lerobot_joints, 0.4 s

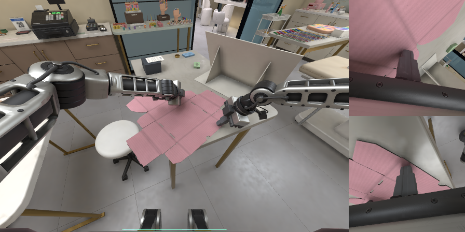R joints 99 55 -123 108 -89 44 -42, 446 -201 19, 18 31 -93, -98 0 -19, 0. L joints 84 9 -113 68 -132 35 -6, 628 -28 20, 65 -30 -70, 73 0 68, 0. Torso joints 417. Base. Head 0 49. Camera 117 1 438, 66 0 -75, 0 -100 0
{"right_j1.pos": 98.8, "right_j2.pos": 55.3, "right_j3.pos": -122.5, "right_j4.pos": 108.0, "right_j5.pos": -89.2, "right_j6.pos": 43.6, "right_j7.pos": -42.3, "right_grip.pos": 0, "left_j1.pos": 84.1, "left_j2.pos": 8.9, "left_j3.pos": -112.9, "left_j4.pos": 68.2, "left_j5.pos": -132.2, "left_j6.pos": 34.9, "left_j7.pos": -5.9, "left_grip.pos": 0, "t1.pos": 417.2, "forward.pos": 0.0, "left.pos": 0.0, "turn_left.pos": 0.0, "pan.pos": 0.1, "tilt.pos": 48.7}

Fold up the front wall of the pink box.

{"right_j1.pos": 99.6, "right_j2.pos": 59.4, "right_j3.pos": -124.8, "right_j4.pos": 118.3, "right_j5.pos": -97.3, "right_j6.pos": 43.8, "right_j7.pos": -33.4, "right_grip.pos": 0, "left_j1.pos": 82.9, "left_j2.pos": 3.9, "left_j3.pos": -111.8, "left_j4.pos": 66.7, "left_j5.pos": -132.9, "left_j6.pos": 37.6, "left_j7.pos": -3.6, "left_grip.pos": 0, "t1.pos": 413.7, "forward.pos": -0.1, "left.pos": 0.0, "turn_left.pos": 0.0, "pan.pos": 0.1, "tilt.pos": 48.7}
